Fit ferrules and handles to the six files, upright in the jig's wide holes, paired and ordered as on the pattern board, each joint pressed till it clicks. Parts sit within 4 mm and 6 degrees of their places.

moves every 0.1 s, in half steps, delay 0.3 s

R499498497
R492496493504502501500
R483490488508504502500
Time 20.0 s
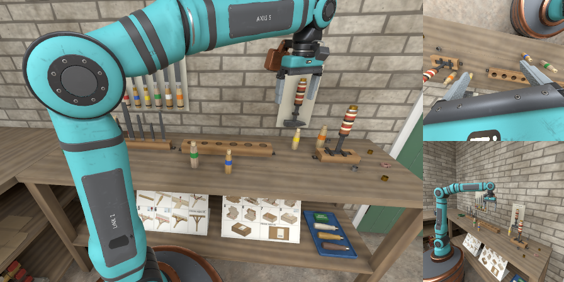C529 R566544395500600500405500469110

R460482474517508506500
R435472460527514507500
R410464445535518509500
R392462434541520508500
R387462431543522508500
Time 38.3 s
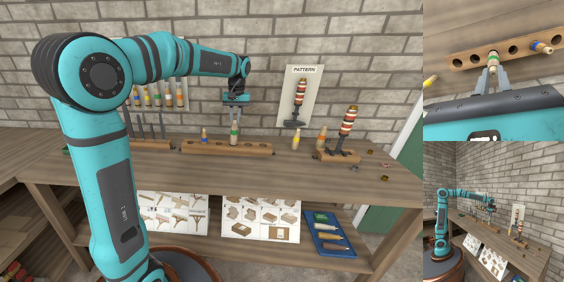C529 R526585445500600500401500510018

R498516498500500498522
hold
hold
hold
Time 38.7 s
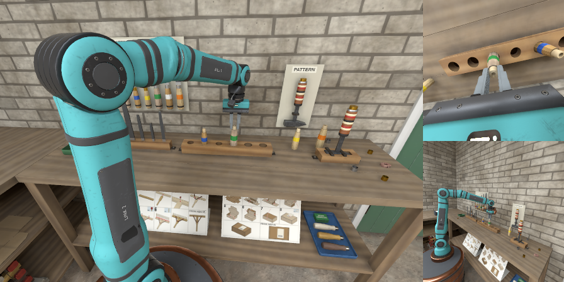C529 R526592445500600500401500510018

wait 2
R500484498
R504468498500498500500
R524450500500494500500
R552440501500488500500
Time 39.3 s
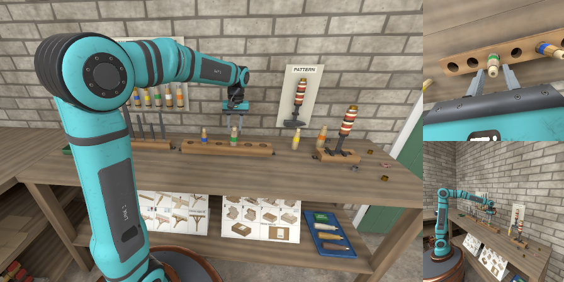C529 R526593445500600500401500510040

R589452506500476500500
R619470508500464500500
R639490509500456500500
R648502509500454500500
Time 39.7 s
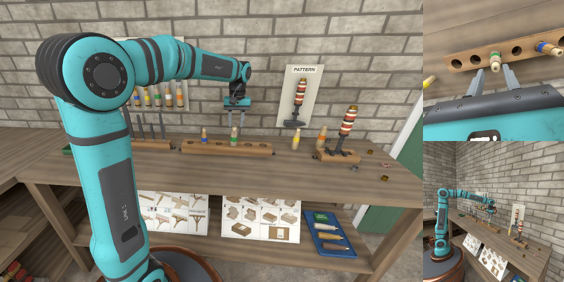C529 R528589445500600500400500509040

R650506509500456500500
R650506508500456500500
R651506509500456498500
R650506509500456498500
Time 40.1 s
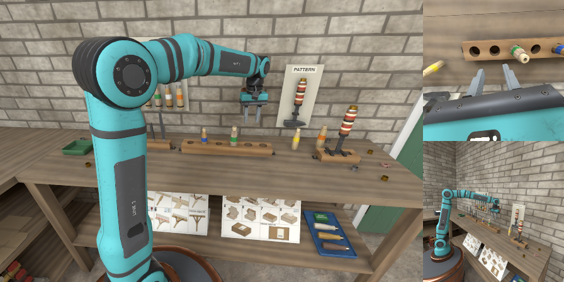C529 R548584447500600500401500488040

R650508510501456498500
R650508510500456500500
R645508508500458500500
R636506506500460500500
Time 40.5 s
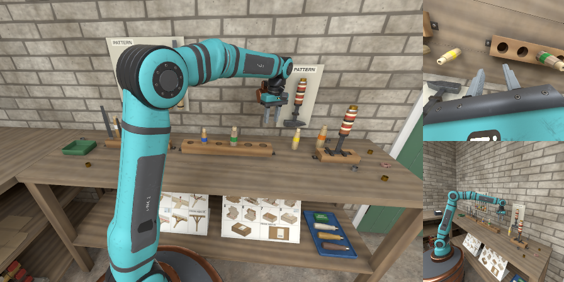C529 R571586449500600500406500465040

R608504505501468498500
R580502502501476498500
R546500501
hold
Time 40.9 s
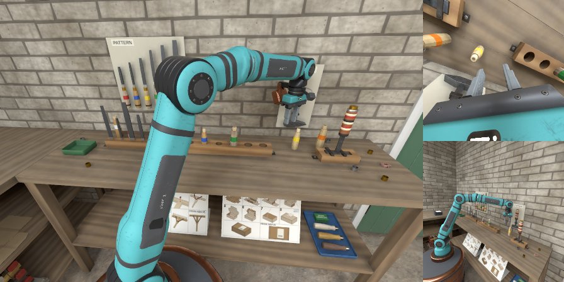C529 R593587451499600500416499445040

R508498499
R501498498
hold
hold
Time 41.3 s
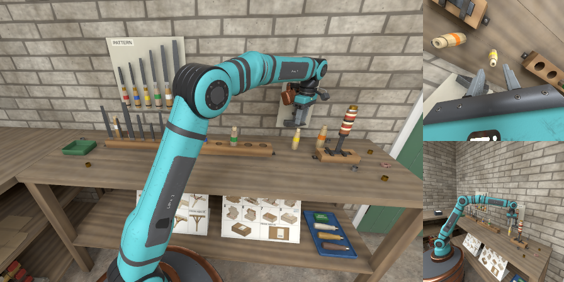C529 R603588451500600500422500437040

R498510499
R497524497
R497540497
R497550497
R498550499
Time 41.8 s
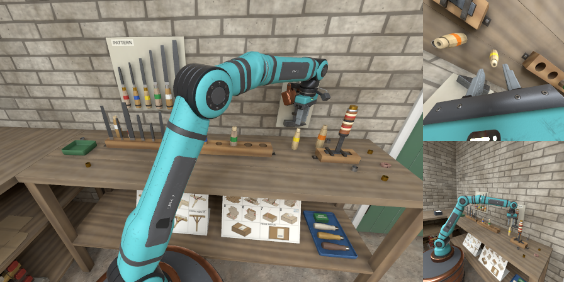C529 R604588451500600500422500437040

R498544499
R498528499
hold
hold
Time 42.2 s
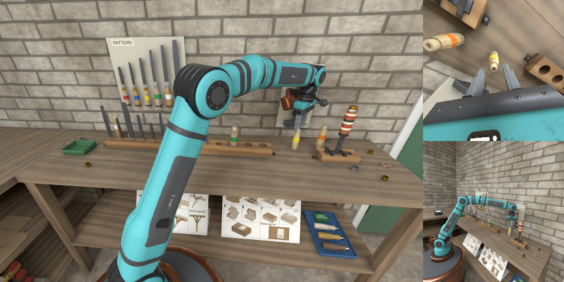C529 R603595451500600500422500437040

R498498499500500500460
hold
hold
R500498497
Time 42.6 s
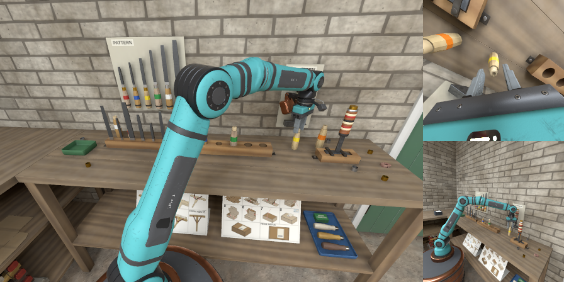C529 R603599451500600500422500437040

hold
hold
R500484497
R495466496
R478440498
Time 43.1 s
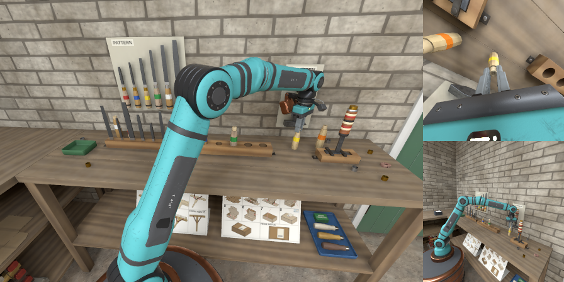C529 R603599452500600500422500437015

R454418496
R421412495
R393416492
R373426492
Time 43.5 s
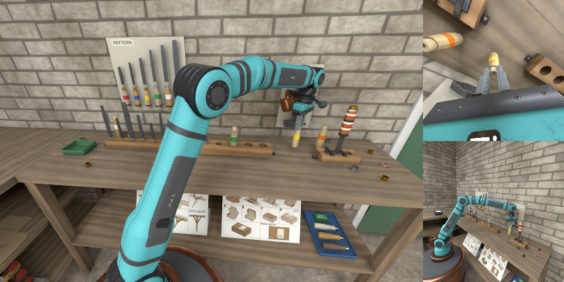C529 R603596451500600500422500437015

R363434491
R361436490
R360438492
R358438490
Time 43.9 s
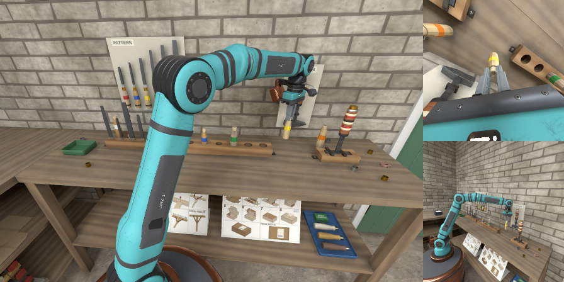C529 R587582451500600500422500437015

R358438490
R358438490
R358438490
R358438490
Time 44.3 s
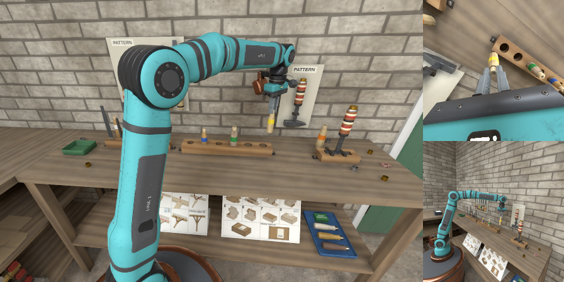C529 R566573450500600500422500437015

R360438492
R358440490
R358448490
R355470491
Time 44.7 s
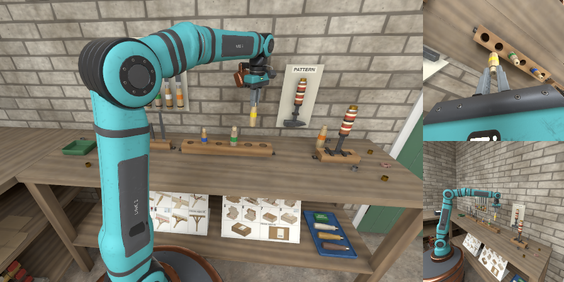C529 R545564449500600500422500437015

R361500490
R381546491
R410586494
R444614496
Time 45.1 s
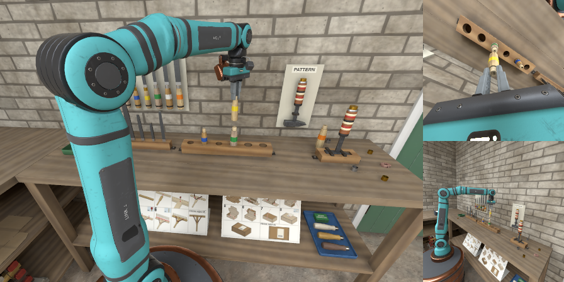C529 R526558448500600500422500437015

R470622496
R485604496
R493578497
R497544497
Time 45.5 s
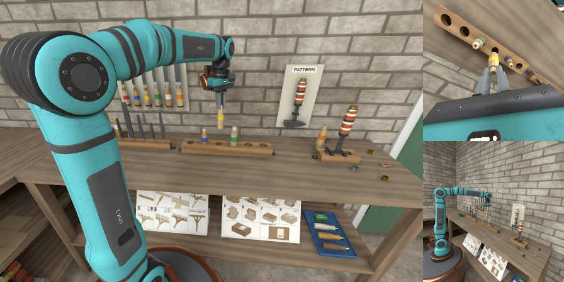C529 R510570447500600500422500437015

hold
R500506497
hold
hold
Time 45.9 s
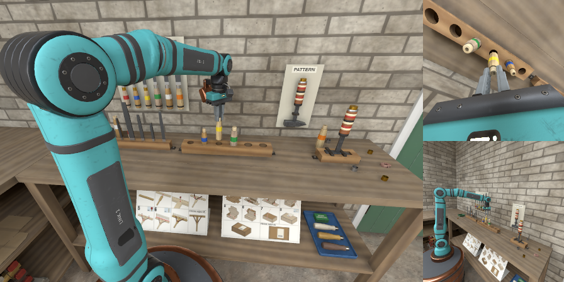C529 R508582447500600500422500437015

hold
R498508499
R498518499
R498530499
R500536497
R498546496
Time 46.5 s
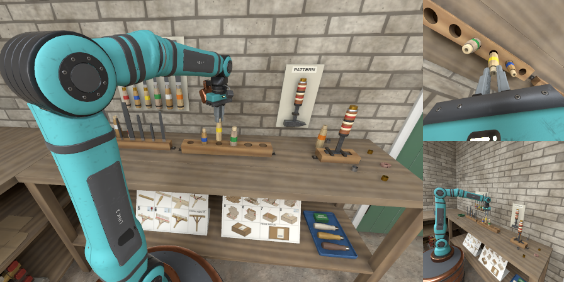C529 R509583447500600500422500437015

R498552496
R497548497
R498540499
R498526499
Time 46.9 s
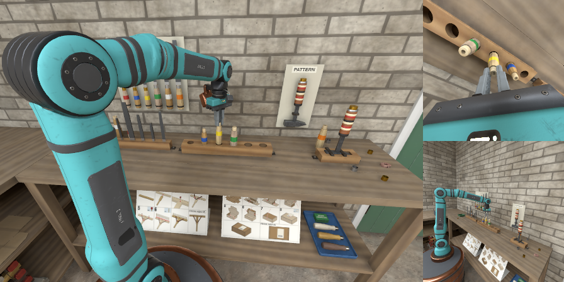C529 R509589447500600500422500437015

R500514497501500498522
hold
hold
R500498497500500500500
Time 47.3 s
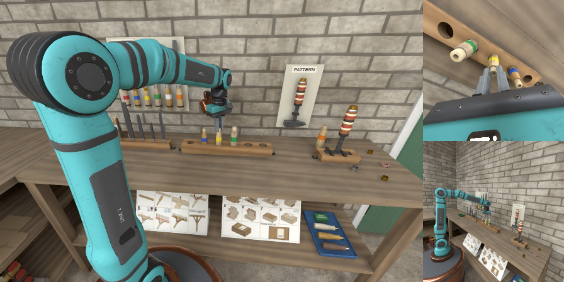C529 R508596447500600500422500437015

R498498499
hold
hold
hold
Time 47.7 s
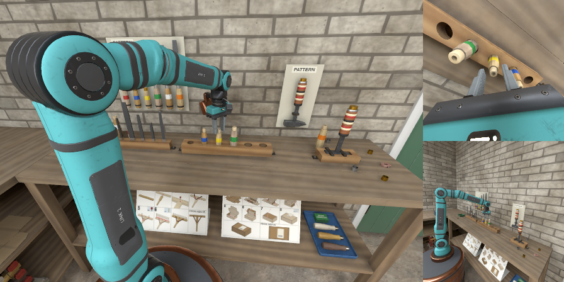C529 R508597447500600500422500437037

hold
hold
hold
hold
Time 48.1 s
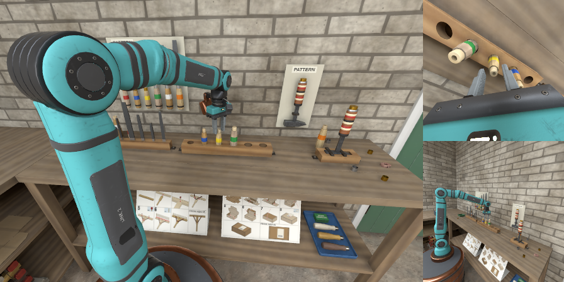C529 R508597447500600500422500437037

R500482497
R504468498
R525446497498496499500
R554434500498492499500
R592440501497484497500
R622456501495478496505
R642472501492472493500
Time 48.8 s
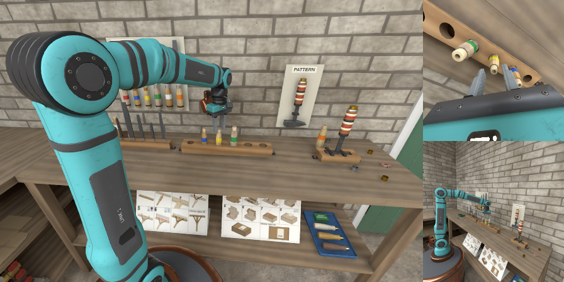C529 R509594447500600500422500437037

R651482501494472492500
R654486501494472492500
R654486502495472491500
R654488501495472491500
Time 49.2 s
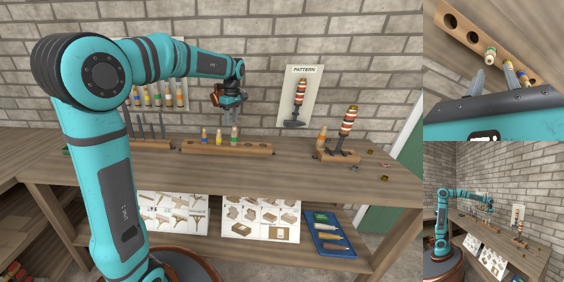C529 R525586448502600498429500429042

R655488501495472491500
R656488502496472491500
R656488502493472490500
R656488503494472490500
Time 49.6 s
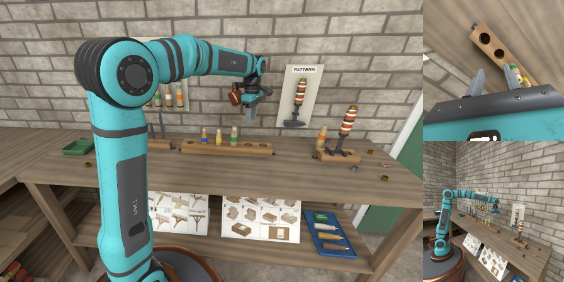C529 R548584448506600496440500420042

R654488503494472490500
R654488504497472490500
R655486503497472490500
R657486503498472490500
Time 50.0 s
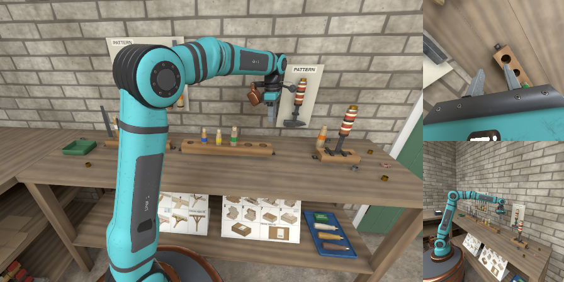C529 R572583449511599494453500412042

R656486502498472490500
R654488504499472490500
R652490505499472490500
R649496505497472490500
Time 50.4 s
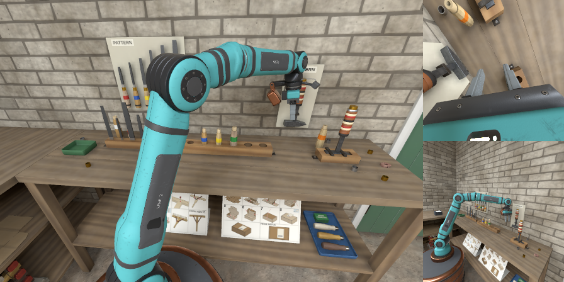C529 R596581450516599494466500406042

R639504504498472490500
R606516502498478492500
R571522501
R536518498
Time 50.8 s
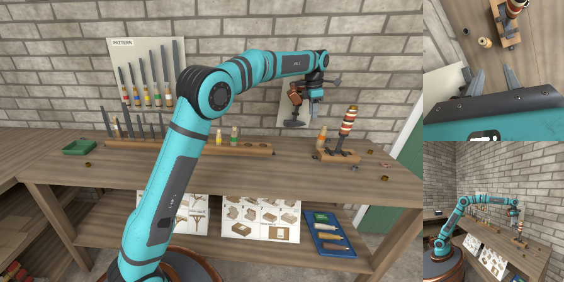C529 R619580451521598496481500402042

hold
hold
hold
hold
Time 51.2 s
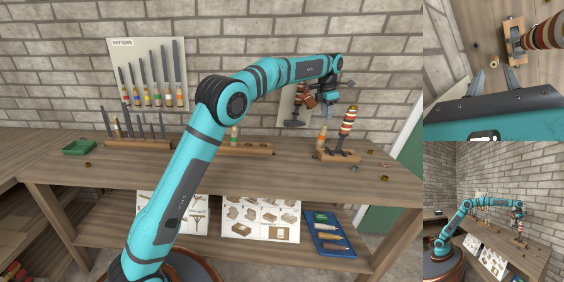C529 R633583452524597497490500400042

R500512498
R500524498
R500542498
R500550498
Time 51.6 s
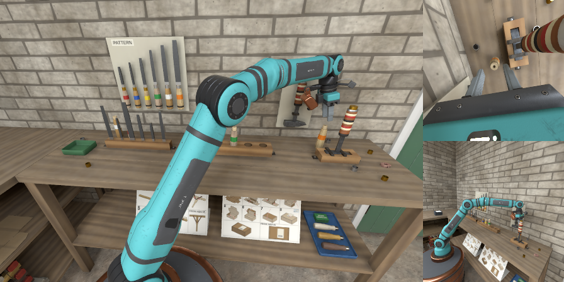C529 R634583452524597497490500400042

R500550498
R498544498
R498530498
hold
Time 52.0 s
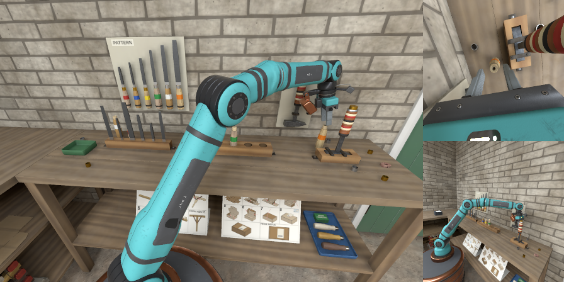C529 R634590452524597497490500400042

hold
R500498498500500500460
R500496498500500500460
R500496498500500500469
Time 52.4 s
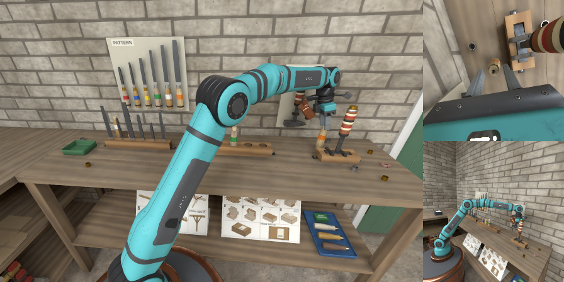C529 R634595452524597497490500400042

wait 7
R498482496
R494468497
R475446494
R451432491
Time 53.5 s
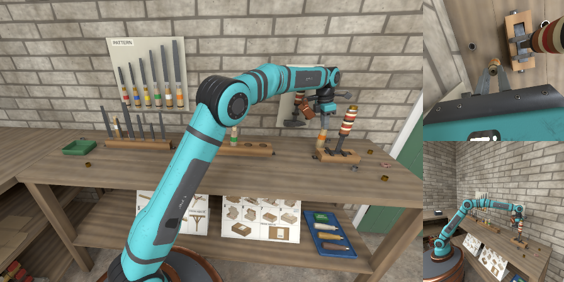C529 R634595452524597497490500400018

R416436486
R388448481
R369466479
R359478480
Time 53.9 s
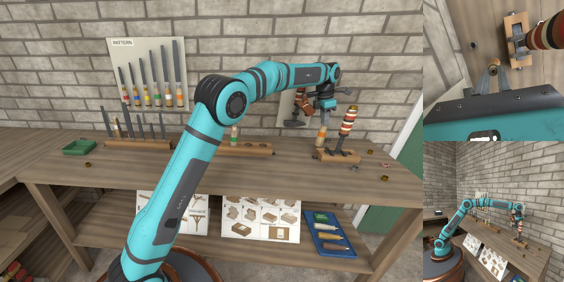C529 R632590452524597497490500400018

R355484478
R353486478
R353484478
R353484476
